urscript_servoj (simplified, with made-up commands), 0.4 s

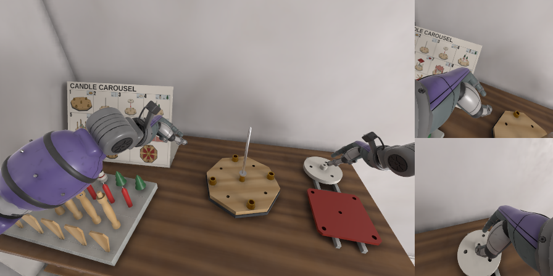R joints 112 50 -112 63 -95 16 -112, 706 -338 881, 31 50 -81, 85 -53 0, 22, tips 15 21 124, 15 73 125, 6 43 74, -10 40 66. L joints 68 49 -38 114 34 -63 95, 602 158 990, 36 -62 -69, -86 -51 1, 14, tips 15 -26 124, 15 -67 126, 7 -44 74, -10 -40 66. Torso joints 416. Base. Head 9 36. Camera 178 14 1313, 80 12 -59, 15 -99 0
right: servoj([1.9559, 0.8733, -1.9625, 1.0977, -1.6597, 0.2790, -1.9503])
right: rq_move(197)
right: set_thumb([0.015, 0.021, 0.124])
right: set_index([0.015, 0.073, 0.125])
right: set_middle([0.006, 0.043, 0.074])
right: set_ring([-0.010, 0.040, 0.066])
left: servoj([1.1809, 0.8482, -0.6632, 1.9897, 0.6012, -1.0987, 1.6653])
left: rq_move(217)
left: set_thumb([0.015, -0.026, 0.124])
left: set_index([0.015, -0.067, 0.126])
left: set_middle([0.007, -0.044, 0.074])
left: set_ring([-0.010, -0.040, 0.066])
set_torso([0.416])
set_base([0.000, 0.000, 0.0000])
set_head([0.1549, 0.6330])

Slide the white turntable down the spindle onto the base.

right: servoj([1.8913, 0.8236, -1.9611, 1.0300, -1.6779, 0.2297, -1.9225])
right: set_middle([0.006, 0.043, 0.073])
left: rq_move(218)
left: set_middle([0.007, -0.043, 0.074])
left: set_ring([-0.010, -0.040, 0.065])
set_base([0.000, 0.000, -0.0002])
